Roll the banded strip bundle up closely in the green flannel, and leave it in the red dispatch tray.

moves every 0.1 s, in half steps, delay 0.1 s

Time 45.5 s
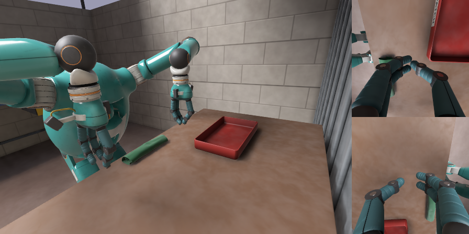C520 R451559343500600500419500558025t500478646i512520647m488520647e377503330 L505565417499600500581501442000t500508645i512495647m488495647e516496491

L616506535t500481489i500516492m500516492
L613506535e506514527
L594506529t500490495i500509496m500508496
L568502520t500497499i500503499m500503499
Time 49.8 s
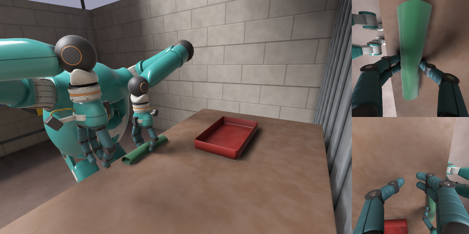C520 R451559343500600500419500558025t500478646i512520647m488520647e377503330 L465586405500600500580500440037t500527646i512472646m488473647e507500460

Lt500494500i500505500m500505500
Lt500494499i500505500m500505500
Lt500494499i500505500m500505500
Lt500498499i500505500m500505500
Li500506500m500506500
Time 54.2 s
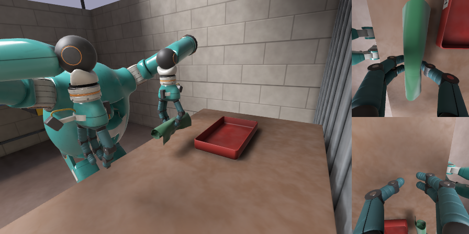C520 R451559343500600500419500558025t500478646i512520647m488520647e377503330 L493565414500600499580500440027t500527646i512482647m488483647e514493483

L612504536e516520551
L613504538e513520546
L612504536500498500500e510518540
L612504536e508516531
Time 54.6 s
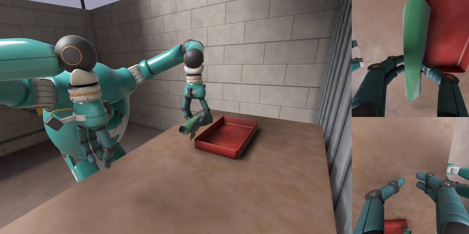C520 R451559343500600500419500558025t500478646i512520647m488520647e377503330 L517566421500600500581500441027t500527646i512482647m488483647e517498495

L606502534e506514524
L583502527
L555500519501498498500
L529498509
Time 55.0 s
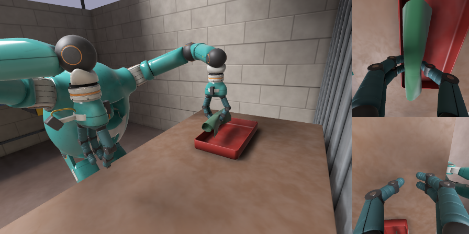C520 R451559343500600500419500558025t500478646i512520647m488520647e377503330 L537567427499600499581500441027t500527646i512482647m488483647e519501500

hold
L501498498
hold
hold
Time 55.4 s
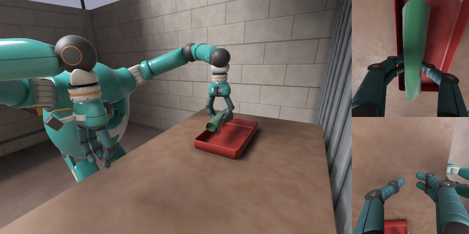C520 R451559343500600500419500558025t500478646i512520647m488520647e377503330 L540567428500600500581500442027t500527646i512482647m488483647e519502500

hold
hold
hold
hold
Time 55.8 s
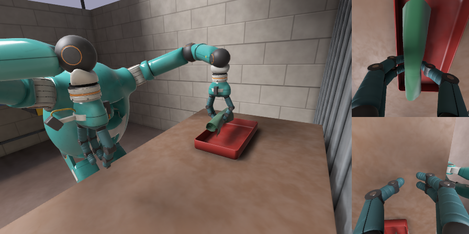C520 R451559343500600500419500558025t500478646i512520647m488520647e377503330 L540567428500600500582500442027t500527646i512482647m488483647e519502500

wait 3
L503518497
L504538493
L509550489
L512548486
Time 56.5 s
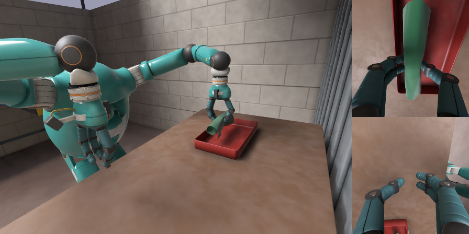C520 R451559343500600500419500558025t500478646i512520647m488520647e377503330 L540571427500600500582500442027t500527646i512482647m488483647e520504499

L517542486
L523532483
L524526481
L523522483
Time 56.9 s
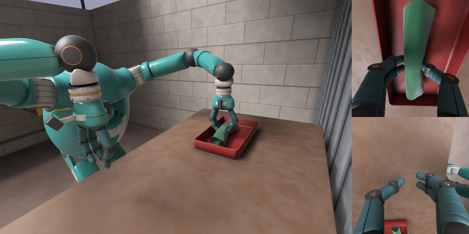C520 R451559343500600500419500558025t500478646i512520647m488520647e377503330 L544581424500600500582500442027t500527646i512482647m488483647e521509494

L518516489
L511510494498498499500
L505504497
hold
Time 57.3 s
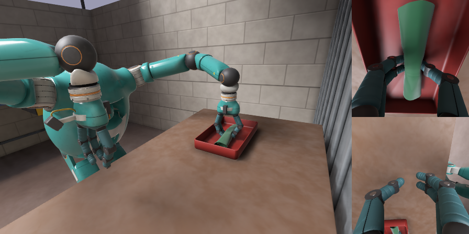C520 R451559342500600500419500558025t500478646i512520647m488520647e377503330 L548585421500600499582500443027t500527645i512482647m488483647e521512490

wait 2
L500502500t500477491i500517493m500517493
L500500500t500488496i500505497m500505497
L500498500t500501499i500492499m500491499
Lt500506501i500488500m500487500
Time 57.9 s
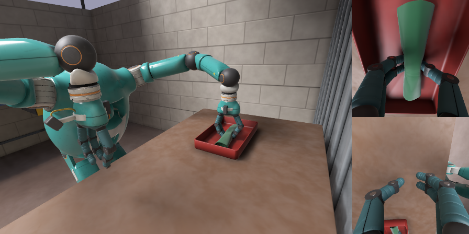C520 R451559343500600500419500558025t500478646i512520647m488520647e377503330 L548585421500600499582499443027t500526645i512482647m488482647e521512490

L500496500t500508501i500487500m500486500
L500492500i500492500m500492500
L500476500t500502500i500497500m500497500
L499456502
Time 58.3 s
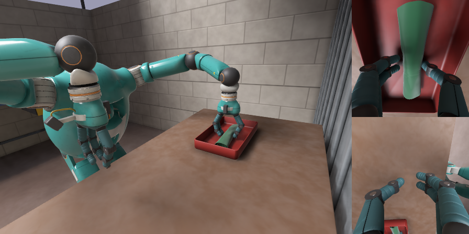C520 R451559343500600500419500558025t500478646i512520647m488520647e377503330 L548584421500600499582499443046t500532646i512469647m488469646e521512490

L499442502t500499500
L496436502e492466501
L491434508
L483430514
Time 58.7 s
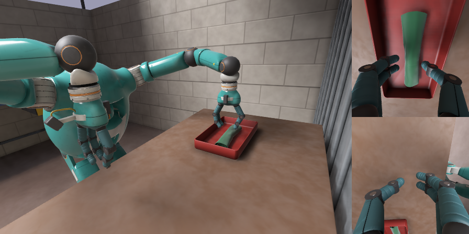C520 R451559343500600500419500558025t500478646i512520647m488520647e377503330 L548573421500600499582499443046t500532646i512469647m488469646e520507491

L469422523
L458420530
L462434528
L473454519
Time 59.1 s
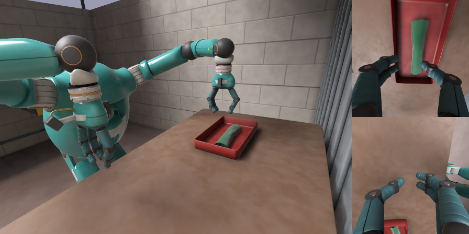C520 R451559343500600500419500558025t500478646i512520647m488520647e377503330 L542557426501600499582499443046t500532646i512469647m488469646e518499498

L486476509
hold
hold
hold
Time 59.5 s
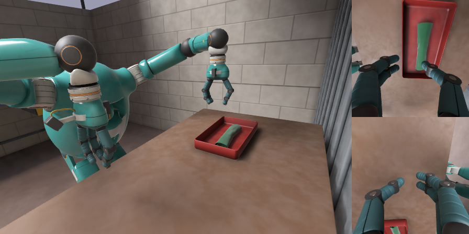C520 R451559343500600500419500558025t500478646i512520647m488520647e377503330 L538550429500600499582499443046t500532646i512469647m488469646e517496501

hold
hold
L500500500
hold
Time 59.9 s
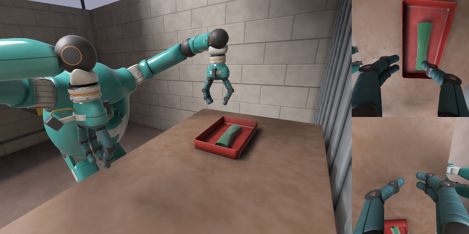C520 R451559343500600500419500558025t500478646i512520647m488520647e377503330 L538550429500600499582499443046t500532646i512469647m488469646e517496501

hold
hold
hold
hold
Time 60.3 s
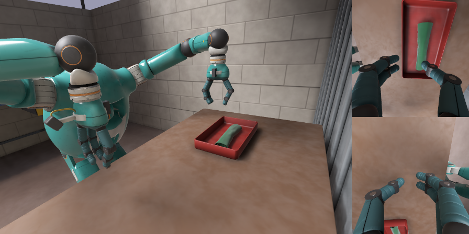C520 R451559343500600500419500558025t500478646i512520647m488520647e377503330 L538550429500600499582499443046t500532646i512469647m488469646e517496501

done
